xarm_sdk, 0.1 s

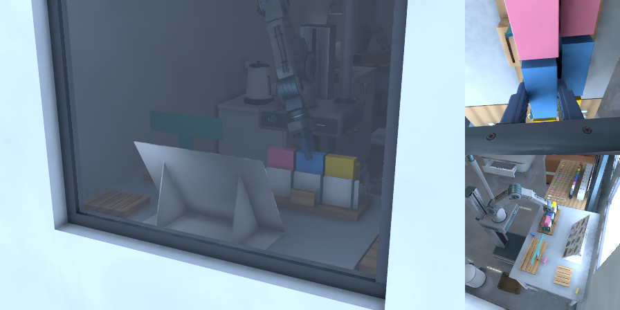R 540 238 954, 1 35 -94, -100 0 -1, 33. Base. Camera 2274 879 1507, -84 -45 -29, -47 88 -1
arm.set_servo_cartesian([540.4, 237.9, 953.7, -179.5, 20.3, -89.6])
arm.set_gripper_position(256)
base.move(0.0, 0.0, 0.0)

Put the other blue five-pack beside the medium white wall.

arm.set_servo_cartesian([540.4, 236.6, 952.5, -179.6, 20.2, -89.6])
arm.set_gripper_position(349)
